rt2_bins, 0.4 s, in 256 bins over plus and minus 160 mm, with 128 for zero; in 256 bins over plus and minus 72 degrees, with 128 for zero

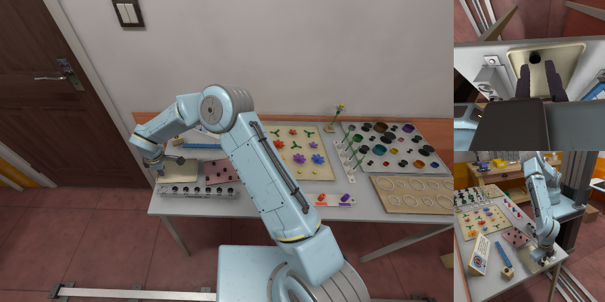R 444 449 34, 0 0 -100, 99 16 0, 23. Base. Camera 16 186 697, 63 1 -77, 2 -100 0

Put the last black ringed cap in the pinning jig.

0 127 128 126 128 128 128 173 128 128 128
